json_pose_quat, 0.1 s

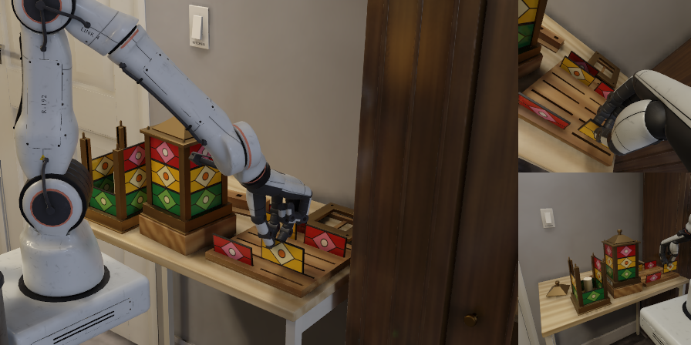R 448 -186 103, 7 1 -100, 99 9 7, 0, tips 21 56 176, 33 77 178, 8 76 177, -14 58 83, -31 58 75. Base. Camera -649 -1172 850, 68 63 -38, 69 -73 1
{"arm": {"position": [0.448, -0.186, 0.103], "rotation": [0.024, 0.674, 0.738, 0.026], "gripper": 0.000, "thumb": [0.021, 0.056, 0.176], "index": [0.033, 0.077, 0.178], "middle": [0.008, 0.076, 0.177], "ring": [-0.014, 0.058, 0.083], "little": [-0.031, 0.058, 0.075]}, "base": [0.000, 0.000, 0.000]}

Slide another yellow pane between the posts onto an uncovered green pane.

{"arm": {"position": [0.447, -0.186, 0.154], "rotation": [0.023, 0.674, 0.738, 0.025], "thumb": [0.023, 0.073, 0.170], "index": [0.032, 0.069, 0.175], "middle": [0.008, 0.069, 0.174], "ring": [-0.014, 0.059, 0.081], "little": [-0.031, 0.059, 0.072]}}
